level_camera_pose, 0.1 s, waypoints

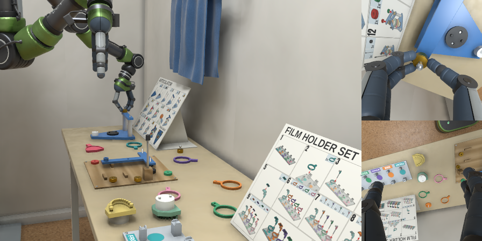R -195 89 966, -1 100 0, -21 -1 98, 126, tips 0 -75 146, 12 74 147, -12 74 147. L -264 360 1863, 5 100 3, -75 6 -65, 16, tips 0 17 144, 12 -17 146, -12 -16 146. Base. Camera 481, 1 22 98, 100 -3 0
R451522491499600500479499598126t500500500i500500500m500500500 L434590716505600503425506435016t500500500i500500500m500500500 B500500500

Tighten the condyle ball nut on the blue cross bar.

R451522491500600501479500598126 L433591716505600498404505527001t500486494i500511496m500512496 B500501500
